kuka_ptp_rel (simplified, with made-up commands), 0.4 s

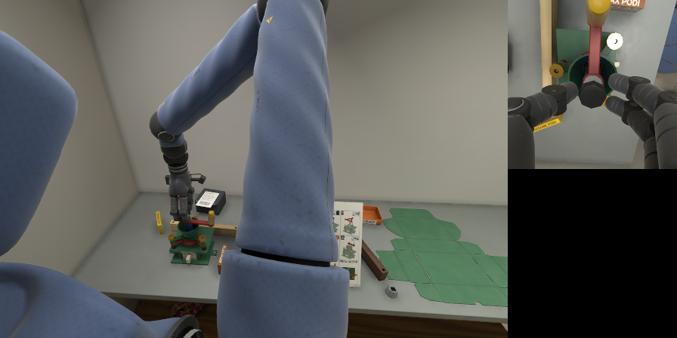R joints 133 0 -127 112 -41 27 13, 621 131 220, 1 1 -100, -99 -12 -1, 34, tips 0 -29 177, 15 28 178, -15 28 178. Torso joints 684. Base. Camera 10 -239 798, 84 16 -51, 19 -98 -1

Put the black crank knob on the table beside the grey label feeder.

GRIP(35.3)
SET_thumb({thumb_x 0.0, thumb_y -1.0, thumb_z -0.1})
